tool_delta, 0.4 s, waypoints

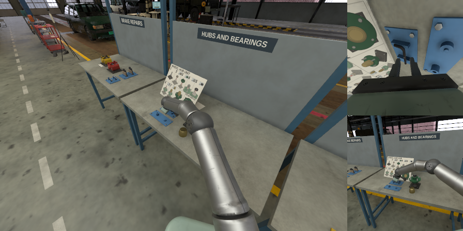R -35 639 801, 2 75 66, -67 50 -55, 26. Camera 699, 0 66 75, 100 0 0

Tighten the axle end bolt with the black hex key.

R500498539500501501500
